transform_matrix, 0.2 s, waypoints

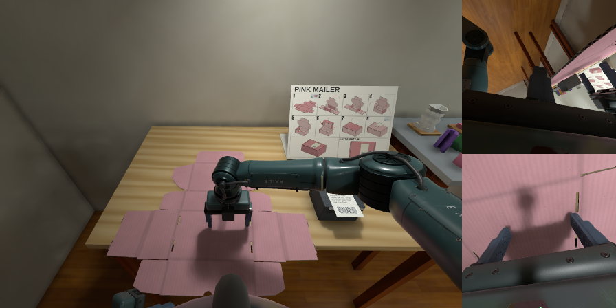R 443 8 30, 0 0 -100, 2 -100 0, 100. L 240 148 -8, 41 -67 -62, 80 -5 59, 0. Base. Head 0 40. Camera 115 0 574, 76 0 -65, 0 -100 0
right matrix: 1.000 0.016 -0.004 0.443 0.016 -1.000 -0.003 0.008 -0.004 0.003 -1.000 0.030; gripper: 0.100
left matrix: 0.430 0.804 0.409 0.240 0.739 -0.053 -0.672 0.148 -0.519 0.592 -0.617 -0.008; gripper: 0.000
base: 0.000 0.000 0.000
head: 0.001 0.701

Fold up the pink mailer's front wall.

right matrix: 1.000 0.016 -0.003 0.443 0.016 -1.000 -0.003 0.007 -0.003 0.003 -1.000 0.031
left matrix: 0.430 0.805 0.409 0.240 0.738 -0.053 -0.673 0.147 -0.520 0.591 -0.616 -0.008
head: 0.002 0.701
